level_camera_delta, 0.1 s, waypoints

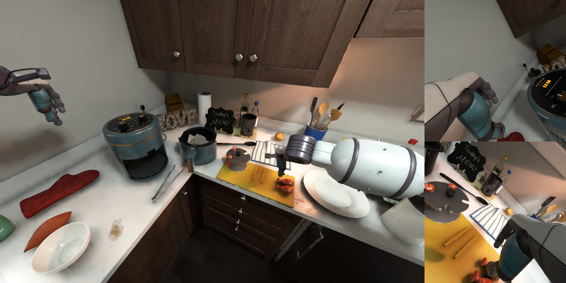R 334 521 486, 15 99 -1, 24 -3 97, 21, tips 22 29 153, 23 87 155, 8 55 93. L -549 217 461, -13 97 22, 51 25 -82, 49, tips 22 -23 153, 30 -93 154, 6 -93 154. Base. Head 0 36. Camera 1547, 0 59 81, 100 0 0

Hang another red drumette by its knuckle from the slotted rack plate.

R516523496499517505500t500499500i500500500m500500500 L500501500500500500499t500500500i500500500m500500500 B501500500 E496500
